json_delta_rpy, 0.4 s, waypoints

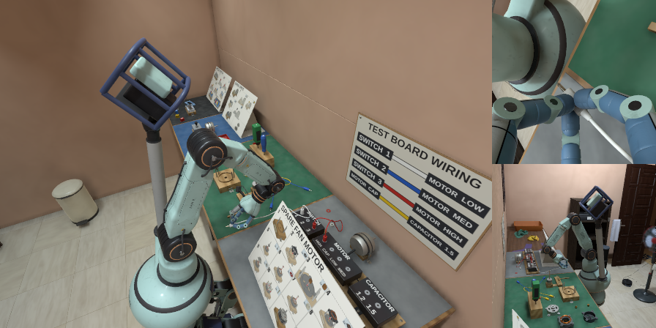R 189 77 68, -73 0 -69, 69 0 -73, 5, tips 0 -8 141, 11 2 143, -12 3 143. Base. Camera 101 -639 899, 18 78 -59, 95 -29 -9

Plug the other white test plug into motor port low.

{"arm": {"position": {"x": 83.2, "y": -5.5, "z": 82.3}, "rotation": {"roll": -18.3, "pitch": -11.0, "yaw": -9.7}, "grip": 0.00, "thumb": {"thumb_x": 0.0, "thumb_y": 0.3, "thumb_z": 0.0}, "index": {"index_x": -9.8, "index_y": -1.3, "index_z": -4.9}, "middle": {"middle_x": 10.8, "middle_y": -2.0, "middle_z": -5.4}}, "base": {"forward": 0.1, "left": 0.0, "turn_left": 0.0}}
